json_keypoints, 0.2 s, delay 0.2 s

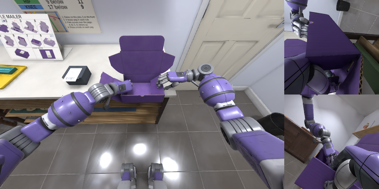R 497 -113 61, 0 58 -81, -2 81 58, 26, tips 15 27 125, 21 68 125, 5 68 125, -12 68 122. L 540 103 20, 74 13 -66, -19 98 -1, 0, tips 15 -35 125, 21 -47 125, 4 -50 123, -13 -49 122. Base. Head 0 56. Camera 156 0 491, 56 0 -83, 0 -100 0
{"right": {"points": [497.8, -183.1, 158.5, 497.9, -131.9, 47.5, 497.1, -94.4, 74.4], "thumb": [15.3, 26.9, 124.6], "index": [20.6, 68.2, 125.4], "middle": [4.5, 67.8, 125.0], "ring": [-12.5, 68.0, 121.6]}, "left": {"points": [451.3, 87.3, 99.2, 538.0, 113.2, 19.8, 541.7, 93.5, 19.9], "thumb": [14.9, -35.1, 124.6], "index": [21.5, -47.1, 124.6], "middle": [4.3, -50.3, 123.0], "ring": [-12.8, -49.4, 122.2]}, "base": [0.0, 0.0, 0.000], "head": [0.001, 0.978]}

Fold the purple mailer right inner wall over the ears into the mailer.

{"right": {"points": [499.0, -142.8, 157.8, 498.6, -129.0, 36.8, 498.3, -89.1, 48.5], "thumb": [14.3, 26.8, 123.7], "index": [20.6, 64.2, 124.4], "middle": [3.6, 62.4, 124.4], "ring": [-12.5, 67.0, 121.6]}, "left": {"points": [453.0, 88.7, 86.1, 538.6, 116.0, 5.9, 542.5, 95.9, 5.8], "thumb": [17.2, -53.8, 117.8], "index": [19.9, -40.8, 121.5], "middle": [4.3, -49.8, 123.2], "ring": [-12.2, -46.6, 120.9]}}
